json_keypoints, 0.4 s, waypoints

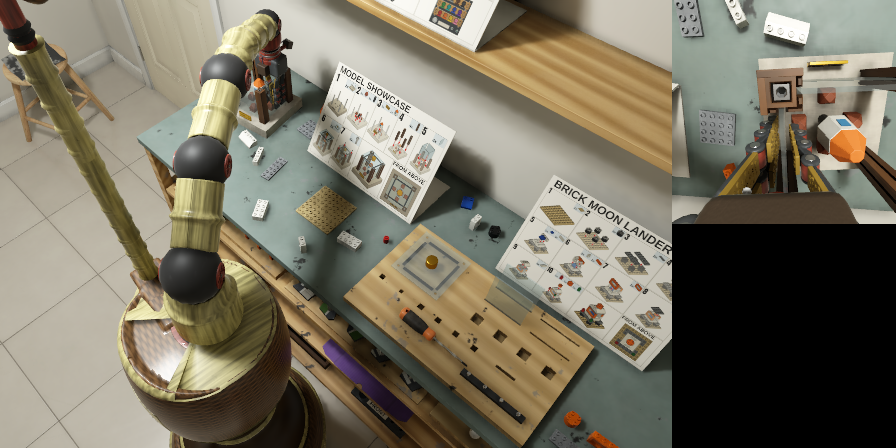R 599 580 82, 0 0 -100, -29 96 0, 14. Base. Camera -80 -640 1298, 35 47 -81, 79 -61 -1
{"arm": {"points": [599.1, 579.9, 201.7, 604.4, 564.2, 81.6, 594.5, 596.7, 81.7]}, "base": [0.0, 0.0, 0.000]}

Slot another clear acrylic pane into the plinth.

{"arm": {"points": [598.5, 580.0, 211.2, 603.8, 564.3, 91.1, 593.9, 596.9, 91.2]}, "base": [0.0, -0.1, 0.000]}
